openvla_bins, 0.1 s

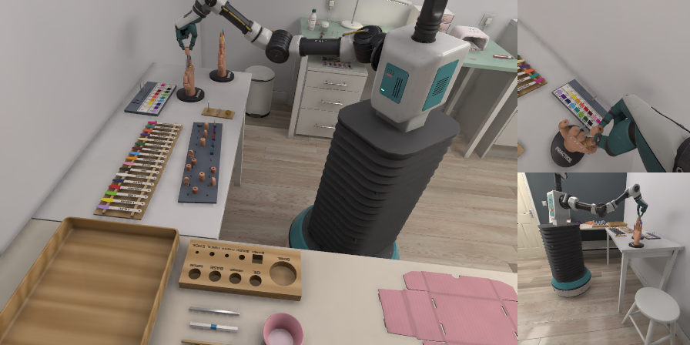R -290 -507 1303, -8 74 67, -99 1 -12, 4, tips 16 32 124, 16 59 126, 7 45 63, -10 43 56, -22 41 51. Base. Camera 1516, 8 -74 -66

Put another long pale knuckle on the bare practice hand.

128 130 130 128 128 128 0 128 128 128 128 128 128 128 128 128 128 128 128 128 128 128 128 128 128
